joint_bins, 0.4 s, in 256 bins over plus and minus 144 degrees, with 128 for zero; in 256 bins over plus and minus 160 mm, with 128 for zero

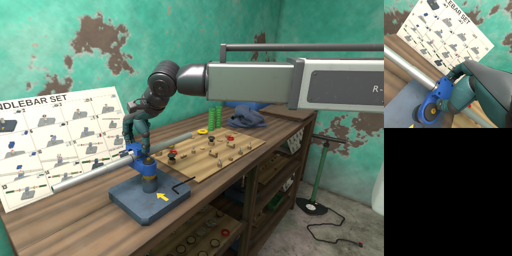R joints -45 89 145 -21 -57 36, 593 489 152, 0 0 -100, 96 27 0, 49, tips 16 14 122, 24 77 123, 6 78 123, -8 29 64, -17 31 56. Torso joints 687. Base. Camera 16 683 433, 78 -52 -36, -55 -84 2

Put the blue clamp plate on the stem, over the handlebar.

127 127 137 124 126 129 93 128 128 128 128 128 128 128 128 128 128 128 128 128 128 128 128 128 128 128
